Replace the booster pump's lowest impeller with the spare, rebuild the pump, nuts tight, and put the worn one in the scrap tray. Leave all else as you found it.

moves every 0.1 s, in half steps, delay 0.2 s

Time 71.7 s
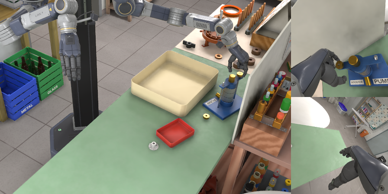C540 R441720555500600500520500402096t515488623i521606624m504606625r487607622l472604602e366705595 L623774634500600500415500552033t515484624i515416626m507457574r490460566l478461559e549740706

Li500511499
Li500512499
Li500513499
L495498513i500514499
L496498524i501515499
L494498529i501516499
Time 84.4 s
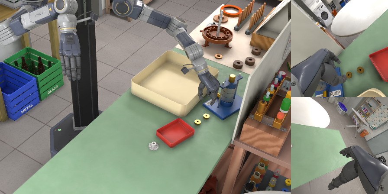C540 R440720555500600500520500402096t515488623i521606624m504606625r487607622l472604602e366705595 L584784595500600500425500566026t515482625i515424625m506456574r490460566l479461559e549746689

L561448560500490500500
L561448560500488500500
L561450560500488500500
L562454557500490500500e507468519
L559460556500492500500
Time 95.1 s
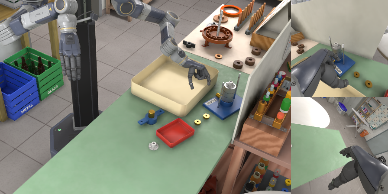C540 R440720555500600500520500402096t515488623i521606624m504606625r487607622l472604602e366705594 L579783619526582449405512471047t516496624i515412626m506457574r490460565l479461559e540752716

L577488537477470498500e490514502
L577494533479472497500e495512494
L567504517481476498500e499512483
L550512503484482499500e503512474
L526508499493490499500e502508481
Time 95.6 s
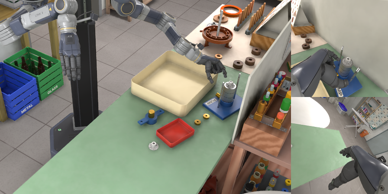C540 R440720555500600500520500402096t515488623i521606624m504606625r487607622l472604602e366705595 L602779629543569441417504444047t516496624i515412626m506457574r490460565l479461559e537756719

L506500499e502504490
Le501500497
hold
hold
hold
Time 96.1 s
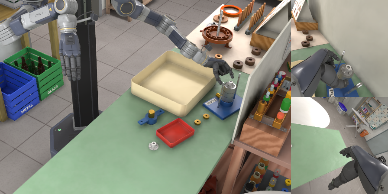C540 R440720555500600500520500402096t515488623i521606624m504606625r487607622l472604602e366705595 L610781629548565441422500437047t516496624i515412626m506457574r490460565l479461559e537757715

L506508493
L510516484
L511518482497498499500
L512516483
L509512487500500500500
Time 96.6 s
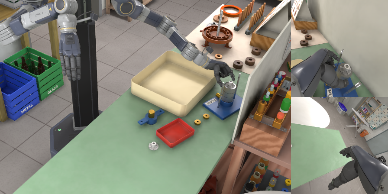C540 R440720555500600500520500402096t515488623i521606624m504606625r487607622l472604602e366705594 L612784627548565441422500437047t516496624i515412626m506457574r490460565l479461559e538758713

L507508490
hold
L498500501
hold
hold
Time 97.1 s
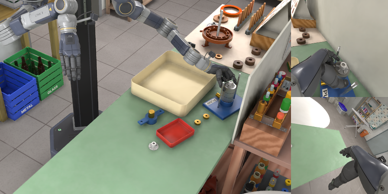C540 R440720555500600500520500402096t515488623i521606624m504606625r487607622l472604602e366705595 L614787624548564441422500437047t516496624i515412626m506457574r490460565l479461559e539758709

Lt500496500i500503500
Lt500495500
Li500503500
Lt499495500i499504500
Lt499496500
Lt500496500i500504500
Lt500501500i500504500
Li500504500
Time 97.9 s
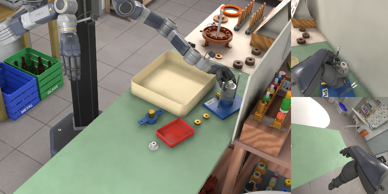C540 R440720555500600500520500402096t515488623i521606624m504606625r487607622l472604602e366705594 L614787624548564441422500437038t515489624i515417626m506457574r490460565l479461559e538759709

Lt500495500i501505500
Lt501482498i502515498m500500497r500499498l500499498
Lt502472496i503525495r500500497l501500497
Lt502471495i503527494m500500497r500500497l501500497
L498494501t502469494i503530493m500500497r500500497l501499497
L499486503m500500497r500500497l501499497e509490500
L499472503m500500497e512486501
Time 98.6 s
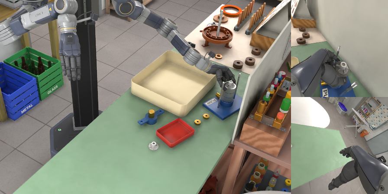C540 R440720555500600500520500402096t515488623i521606624m504606625r487607622l472604602e366705595 L614787624548564441422500437034t515487625i515421626m506457571r490460562l479461556e538759709

L496452502t504469493m500500497r500499497l500500498e512482501
L496436502e515476500
L494424501t506469493m500500497r500499498l500500498e519472498
L491424495e522470490
L487432471t504470493i503529493m500500497r500499498l500499499e526470470
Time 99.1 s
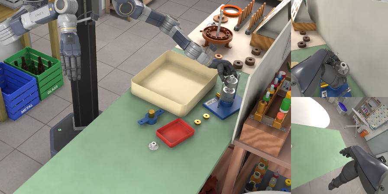C540 R440720555500600500520500402096t515488623i521606624m504606625r487607622l472604602e366705595 L614776624548564441423500437033t514487625i515421626m506456566r490459558l479460553e541755710

L477444445e527470450
L464460422e526476428
L457476407m500498499r499499499l500499499e520482416
L455488402e512488406
L455494402e505486405
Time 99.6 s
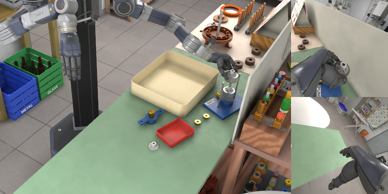C540 R441720555500600500520500402096t515488623i521606624m504606625r487607622l472604602e366705595 L609762612548564441422500437033t516487624i515421625m506456563r490458557l478459552e548747700

L454500405e498486404
L455506408e490490408
L460530419e482500418
L466558432e474512430
L474580448e471522447
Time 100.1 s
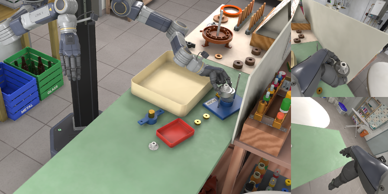C540 R440720555500600500520500402096t515488623i521606624m504606625r487607622l472604602e366705595 L596763582548564441422500437034t516487624i515421625m506454562r490458556l478458551e548743674

L481594465e469532461
L487600477e469534470
L489604485e469532475
L492600493e469530477
L493594499e469528477
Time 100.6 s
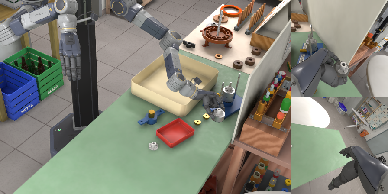C540 R440720555500600500520500402096t515488623i521606624m504606625r487607622l472604602e366705595 L592789570548564441423500437034t516487624i515421625m506454562r490458556l478458551e541750661

L495574503e473520480
L496552502e478512481
L497534503
L497518503
L499504503
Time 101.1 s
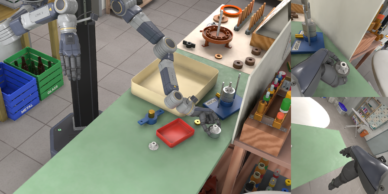C540 R440720555500600500520500402096t515488623i521606624m504606625r487607622l472604602e366705595 L591809569548564441423500437034t516487624i515421625m506454562r490458556l478458551e533756656

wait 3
Lt500485498i501515498
Lt499500500i500501500
Lt500501500i500499500
Lt500502500i500498500
Lt500503500i500497500
L496496502t500508500i500493500m500501503r500501502l500501501
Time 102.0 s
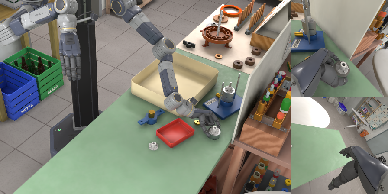C540 R440720555500600500520500402096t515488623i521606624m504606625r487607622l472604602e366705595 L591812569548564441423500437037t516488625i515419625m506454562r490458556l478458551e532757655

L491488509i500492500m500502507r501503503l501503503
L485478520t499504500i500496500m500502507r500501506l501502505
L476458533m500501507r500501504
L467440542m500500505r500500503l500500502
L464422545m500500504r500500502l500500502e526496552
